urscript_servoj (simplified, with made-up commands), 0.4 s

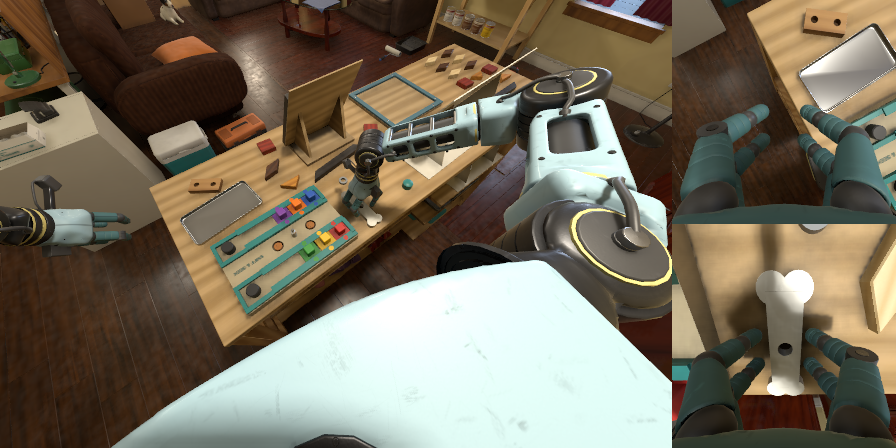R joints 89 61 -119 107 -100 61 -51, 420 -283 23, 0 1 -100, 17 -99 -1, 44, tips 19 -30 131, 19 30 131, -19 31 131, -19 -31 132. L joints 102 69 -113 106 -98 54 -68, 543 300 165, 40 -13 -90, -31 -95 0, 32, tips 19 24 131, 19 -23 131, -19 -24 131, -19 24 131. Torso joints 825. Base. Camera 112 -30 607, 43 -23 -88, -47 -88 0
right: servoj([1.5469, 1.0685, -2.0848, 1.8684, -1.7517, 1.0613, -0.8881])
right: rq_move(154)
right: set_thumb([0.019, -0.030, 0.131])
right: set_index([0.019, 0.030, 0.131])
right: set_middle([-0.019, 0.031, 0.131])
right: set_ring([-0.019, -0.031, 0.132])
left: servoj([1.7877, 1.1985, -1.9722, 1.8463, -1.7125, 0.9416, -1.1925])
left: rq_move(183)
left: set_thumb([0.019, 0.024, 0.131])
left: set_index([0.019, -0.023, 0.131])
left: set_middle([-0.019, -0.024, 0.131])
left: set_ring([-0.019, 0.024, 0.131])
set_torso([0.825])
set_base([0.000, 0.000, 0.0000])

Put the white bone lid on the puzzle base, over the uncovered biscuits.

right: servoj([1.5367, 1.0627, -2.0870, 1.8621, -1.7590, 1.0502, -0.8841])
right: rq_move(152)
right: set_thumb([0.019, -0.031, 0.131])
right: set_index([0.019, 0.031, 0.131])
left: rq_move(182)
left: set_thumb([0.019, 0.025, 0.131])
left: set_middle([-0.019, -0.025, 0.131])
left: set_ring([-0.019, 0.025, 0.131])
set_base([0.000, 0.000, -0.0005])
